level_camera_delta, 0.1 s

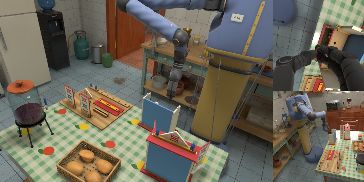R 260 649 981, -6 99 -15, -38 -17 -91, 6, tips 0 -16 176, 15 11 178, -15 15 178. Base. Camera 880, 3 55 84, 100 -6 0

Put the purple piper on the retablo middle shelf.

R489522451500516499494t500510496i500495498m500488495 B500500500
